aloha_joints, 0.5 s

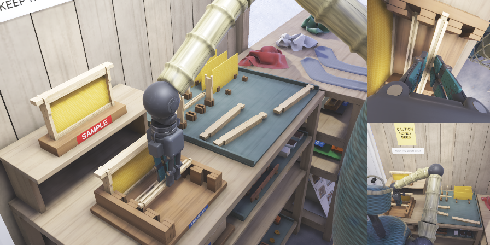R joints 124 7 59 109 -61 -58 -6, 590 156 961, 0 0 -100, -100 0 0, 18. Torso joints 611. Base. Camera 83 707 1614, 53 -65 -55, -80 -60 -5
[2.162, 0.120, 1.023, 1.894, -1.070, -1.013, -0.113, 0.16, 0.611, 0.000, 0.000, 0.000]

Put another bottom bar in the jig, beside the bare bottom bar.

[2.153, 0.111, 1.009, 1.895, -1.081, -0.995, -0.106, 0.00, 0.611, 0.000, 0.000, 0.000]
